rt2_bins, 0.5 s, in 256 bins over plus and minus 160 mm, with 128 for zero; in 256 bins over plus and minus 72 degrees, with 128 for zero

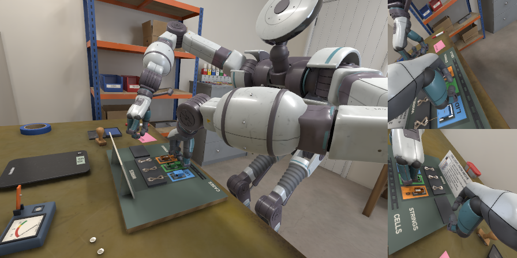R 700 -194 65, 0 0 -100, 77 64 0, 3, tips 24 41 134, 27 76 135, 9 54 93. L 611 1 24, -4 0 -100, 0 100 0, 2, tips 24 -40 133, 27 -72 135, 8 -54 85. Base. Camera 918 526 357, -53 -79 -31, -84 53 9

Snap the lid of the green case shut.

0 128 128 128 128 128 128 249 128 128 128 128 128 128 128 128 128 129 128 135 131 178 129 254 128 128 128 128 128 128 128 128 128 128 128 128
